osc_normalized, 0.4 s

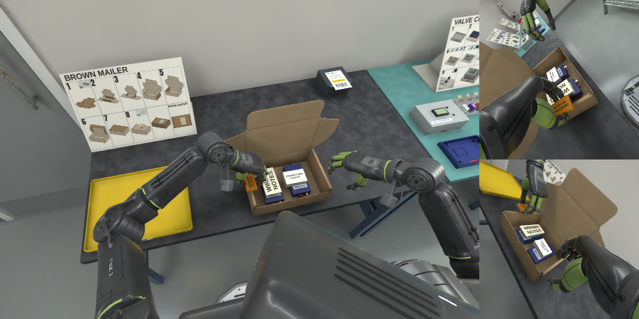R 369 -314 159, 15 14 -98, 82 53 20, 56, tips 15 11 125, 21 82 126, 4 82 125, -13 82 121, -27 85 109. L 439 -53 116, -1 1 -100, 0 100 1, 30, tips 15 -24 124, 24 -69 125, 6 -69 125, -10 -42 56, -22 -42 51. Base. Camera 66 58 848, 53 -11 -84, -22 -98 -1

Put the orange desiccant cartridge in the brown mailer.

[0.000, 0.000, 0.000, 0.000, 0.000, 0.000, -0.16, 0.000, 0.000, 0.000, 0.000, 0.000, 0.000, 0.000, 0.000, 0.000, 0.000, 0.000, 0.000, 0.000, 0.000, 0.000, 0.046, -0.647, -0.056, 0.000, 0.000, 0.000, 0.68, 0.000, 0.000, 0.000, 0.000, 0.000, 0.000, 0.000, 0.000, 0.000, 0.000, 0.000, 0.000, 0.000, 0.000, 0.000, 0.000, 0.000, 0.000]
